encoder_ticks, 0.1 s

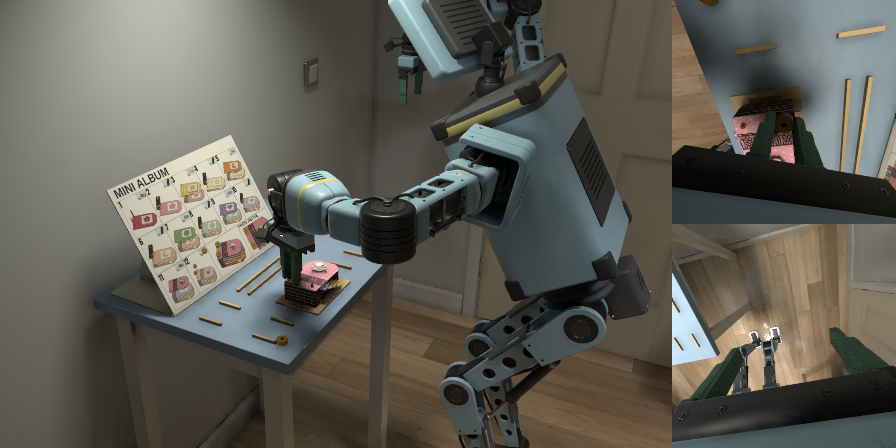R joints 12 137 31 109 -47 80 -144, 439 -305 286, 0 0 -100, 0 -100 0, 110. L joints 130 84 -104 115 89 -86 -81, 415 447 66, 0 0 -100, 93 -38 0, 23. Torso joints 361. Base. Camera -253 1552 813, 41 -80 -44, -89 -45 0
2182,3609,2402,3286,1518,2963,408,110,3527,3001,870,3356,3065,1069,1127,23,361,0,0,2048

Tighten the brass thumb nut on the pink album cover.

2184,3611,2401,3285,1520,2963,407,110,3544,3000,853,3356,3066,1070,792,12,360,0,0,2048
